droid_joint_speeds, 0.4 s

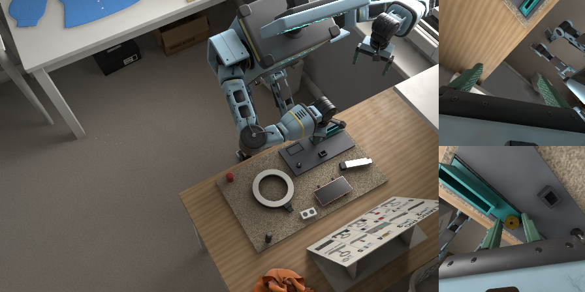R joints 107 18 -88 111 -104 92 37, 408 -17 804, 0 1 -100, 82 -57 0, 39. L joints 141 59 -78 132 -62 104 -162, 343 239 1041, 0 0 -100, -86 -50 0, 110. Torso joints 355. Base. Camera 1039 -736 2267, -47 20 -86, 47 88 -5

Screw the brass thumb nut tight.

[0.11, 0.00, -0.11, -0.01, 0.09, -0.11, -2.09, 0.65, 0.00, 0.00, 0.00, 0.00, 0.00, 0.00, 0.00, 0.00, -0.001, 0.000, 0.000, 0.000]
